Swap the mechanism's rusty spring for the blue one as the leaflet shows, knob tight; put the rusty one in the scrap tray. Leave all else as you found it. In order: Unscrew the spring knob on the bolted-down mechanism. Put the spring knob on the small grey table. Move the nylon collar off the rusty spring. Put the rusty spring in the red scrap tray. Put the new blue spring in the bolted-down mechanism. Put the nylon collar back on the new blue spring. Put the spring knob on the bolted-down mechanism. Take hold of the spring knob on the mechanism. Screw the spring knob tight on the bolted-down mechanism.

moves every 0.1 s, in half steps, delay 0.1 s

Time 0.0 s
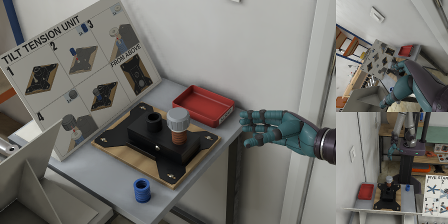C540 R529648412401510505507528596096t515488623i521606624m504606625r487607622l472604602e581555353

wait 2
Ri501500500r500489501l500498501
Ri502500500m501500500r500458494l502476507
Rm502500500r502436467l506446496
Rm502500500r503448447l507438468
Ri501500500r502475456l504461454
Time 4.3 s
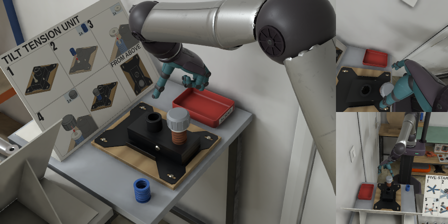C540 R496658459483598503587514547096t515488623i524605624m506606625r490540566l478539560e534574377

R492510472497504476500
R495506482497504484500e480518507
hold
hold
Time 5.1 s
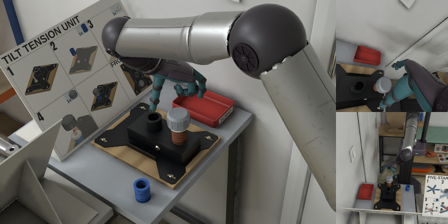C540 R494660454500600500590500543096t515488623i524605624m506606625r490540566l478539560e528578378

R506526498i500485501
R508542496t500514501i500487500m500488500
R508554496t500511500i500489500m500488500
R506552498t500512500i500488500m500488500
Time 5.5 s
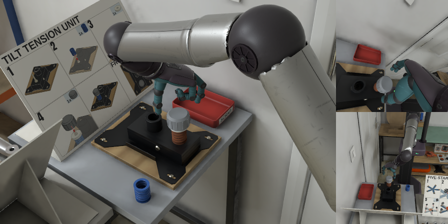C540 R495664454500600500590500544077t515500624i524590625m506594625r490540566l478539560e527579378

R504546498t500513500i500488500m500488500
R502532500t500512500i500488500m500488500
Rt500510500i500495500m500488500
Rt500499500i500499500m500500499
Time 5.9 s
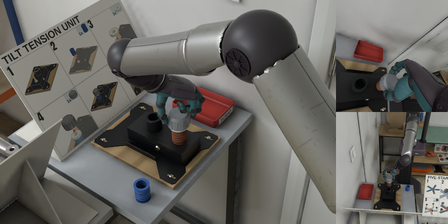C540 R495672453500600500590500544050t515513625i524577625m506580625r490540566l478539560e525581380

Rt502517497i499492498m500496498r500500498l501500498
Rt503533492i498484497m500489496r500500497
Rt504542487i498480495m500482494l501500497
R504500500500486500500r500500497l501500497
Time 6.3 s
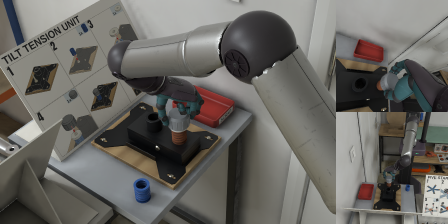C540 R495673453500600500590500544046t514515624i524576625m506576624r490540564l479539558e525582380

R504500500500464500500t505542486i498476494m499480494r500500497
R504500502500430500500t505542486l500500498
R504500502500398500500i497476494r500500497l500500498e558444471
R502500502500376500500m500481494l500500498
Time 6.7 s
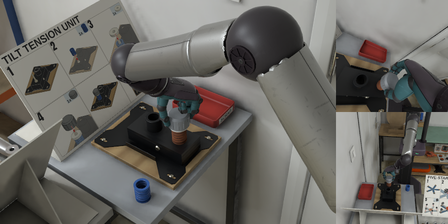C540 R495673453500600500580500559045t515515624i524575625m505575624r490540561l479539555e527578377

R502500500500364500500
R502500500500364500500r500501497l500501498
R502500498500370500500
R502502498502380500500e606484536
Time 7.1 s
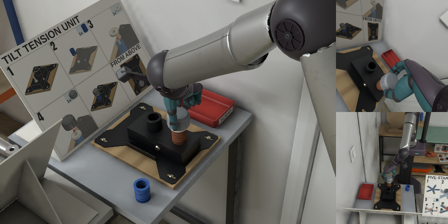C540 R495673453500600499517501599045t516515625i524575625m505574624r490540559l479540553e541568373

R502502498502392502500
R504502498502404502500t503544485m500483494r500501499l500501499
R504504500500410502500
R502504498500408500500
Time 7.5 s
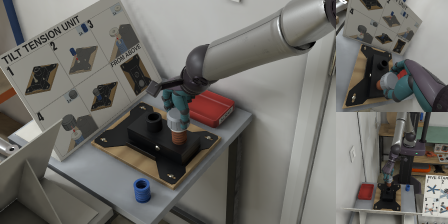C540 R495673453501600500452501588045t516515624i524575625m505575624r490541557l478541552e561567381

R502502500500404502500t502543485m501482494r499502499
R502502500498396502500
R504500500498386502500
R504500500498376502500
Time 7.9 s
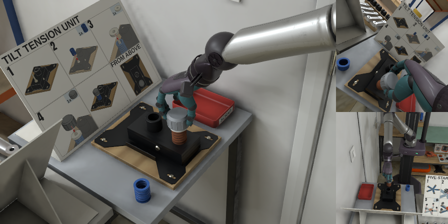C540 R495673453501600500409501540045t515515624i524575625m506575624r490543556l478541551e592590404

R504500500500368502500e515672587
R504500500500362502500
R504500500498360500500
R504500500498374500500
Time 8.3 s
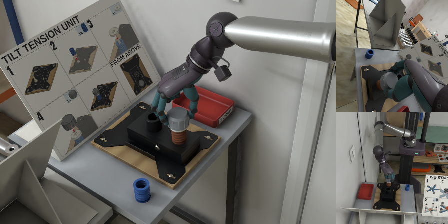C540 R495672453500600501404501474045t515515624i524575625m507575625r490543556l478541551e593611415

R504500500498416500500
R504500500500458500500
hold
hold
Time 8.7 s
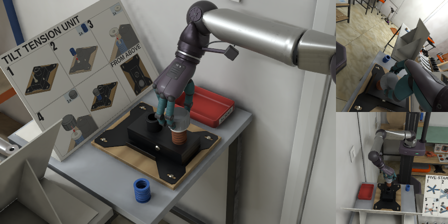C540 R495672453499600500433500426045t515516624i524575625m507576625r490543556l478541551e579620420

hold
Rt502529493i498484496m499487496
R502502500500502500500t500507499i500496499m500497499
R502502500500506500500t500498500i500501500m500501500
R502502500500512500500t500496500i500503500m501503500
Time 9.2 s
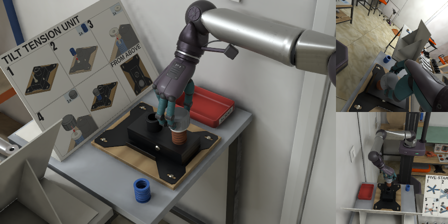C540 R495672453500600500434500425046t514516624i524576625m506577625r490543556l478541551e579620420

R502500500500524498500t500492499i499506500m500506500r500499501l500500501e526500497
R502500500500542500500t501491500i499509500m500510500r500498504l500500503
R502498500500576500500t501496500i499507500l500499503
R500496498502608500500t501500500i500502500m500502500r500498506l501498505
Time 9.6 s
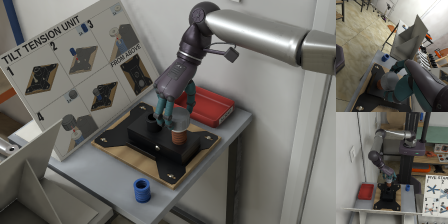C540 R495673453500600500425500434060t514508624i524583625m507583625r490542557l478541552e583620420

R500496498500630500500t500503500m500498500r500500504l501499503
R500496496500636502500i500498500r500500504l500500503e548370431
R500498496500630504500r500501503l500500502
R500500496502622502500r500500502
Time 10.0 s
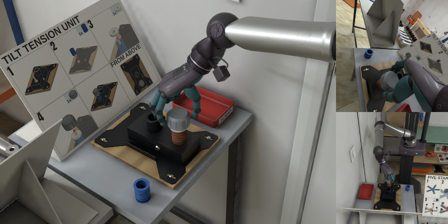C540 R495673454502600500400502499061t515509624i524585625m507585625r490541563l478540557e595605412

R500500496502612502500r500500502l501500501
R502496498502600502500l501500501
R502492500504592502500r500499501
R502490500504588502500
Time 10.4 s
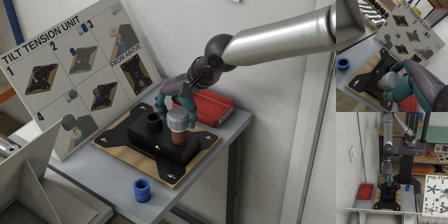C540 R495674453501600498422502563060t515509624i524584625m506585625r490541565l478540558e581577395

R500488500504588502500l500499501e354448402
R502488500502588502500
R502490502502592500500
R502492502502608498500
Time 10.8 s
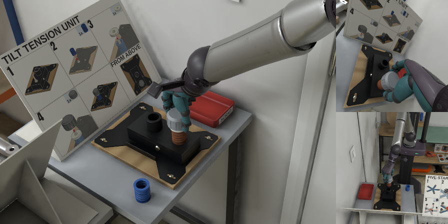C540 R495674453500600499464501593060t515509624i524584625m506585625r490540566l478539560e556566379

R500494502502624498500
R500496500502636498500e402544499
R500496498502638498500
R500498496502640498500
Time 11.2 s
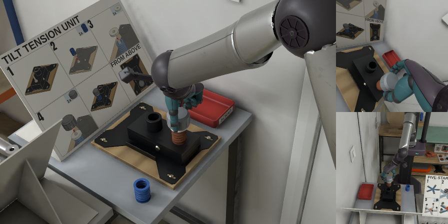C540 R496673454499600499533501595060t515509624i524584625m507585625r490540566l478539560e539569374

R500498494500626498500
R500498494500584498500
hold
hold
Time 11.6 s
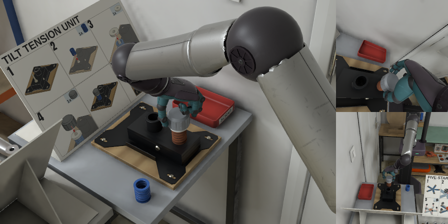C540 R495673453499600501588500548060t515509624i524584625m507585625r490540566l478539560e526580379

hold
hold
R500500500498496500500t500509500i500492500m500492500
R500500500498490500500t500513500i500488500m500488500
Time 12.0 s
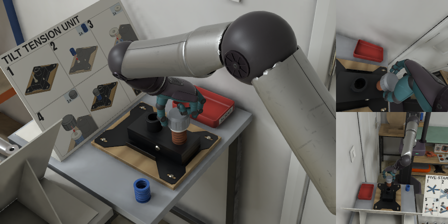C540 R496673453500600501590500544060t515509624i524584625m507585625r490540566l478539560e525581379

R502498500500476500500i500489500m500488500
R502498500500456500500t500503500i500501500m500501500e525472487
R502498500500422500500t501511499i499498499m500499499r500501498l501501498
R502498500500390500500t501519497i499494499m500496498r500500497
